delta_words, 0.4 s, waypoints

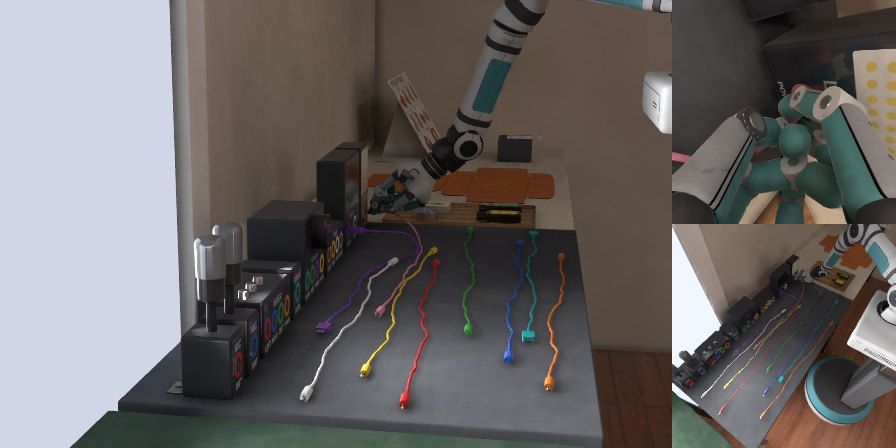R 94 479 2313, -74 66 14, -2 -23 97, 14, tips 0 13 126, 10 -7 144, 4 13 145, 15 -10 105, 22 8 82. Base. Camera 519, 0 21 98, 100 0 0

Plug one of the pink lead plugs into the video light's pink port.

R left 3 down 1 away 1 open 7t500515476i493512494m501485494r497493488l498498512 B500500500
